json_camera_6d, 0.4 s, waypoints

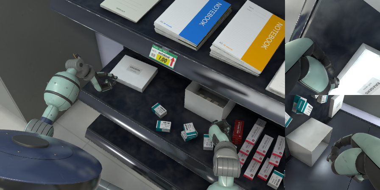R 303 109 1179, 71 -35 61, -71 -40 58, 0, tips 33 78 95, 29 110 121, 6 40 64, -10 38 59. L -124 -71 1561, 87 -15 47, 15 -83 -54, 0, tips 16 -41 122, 16 -63 124, 6 -44 65, -10 -42 58. Camera 1250, -6 -61 -79
{"right": {"position": [0.303, 0.109, 1.179], "rotation": [-0.043, 0.845, 0.534, -0.707, -0.403, 0.581], "gripper": 0.000, "thumb": [0.033, 0.078, 0.095], "index": [0.029, 0.110, 0.121], "middle": [0.006, 0.040, 0.064], "ring": [-0.010, 0.038, 0.059]}, "left": {"position": [-0.124, -0.071, 1.561], "rotation": [-0.475, -0.535, 0.698, 0.146, -0.831, -0.537], "gripper": 0.000, "thumb": [0.016, -0.041, 0.122], "index": [0.016, -0.063, 0.124], "middle": [0.006, -0.044, 0.065], "ring": [-0.010, -0.042, 0.058]}}

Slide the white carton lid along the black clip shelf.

{"right": {"position": [0.303, 0.109, 1.179], "rotation": [-0.043, 0.845, 0.534, -0.706, -0.403, 0.581], "gripper": 0.000, "thumb": [0.033, 0.079, 0.095], "index": [0.029, 0.110, 0.121], "middle": [0.006, 0.040, 0.064], "ring": [-0.010, 0.038, 0.059]}, "left": {"position": [-0.128, -0.061, 1.577], "rotation": [-0.477, -0.535, 0.697, 0.146, -0.830, -0.538], "gripper": 0.000, "thumb": [0.015, -0.041, 0.124], "index": [0.015, -0.061, 0.125], "middle": [0.006, -0.044, 0.074], "ring": [-0.010, -0.041, 0.066]}}
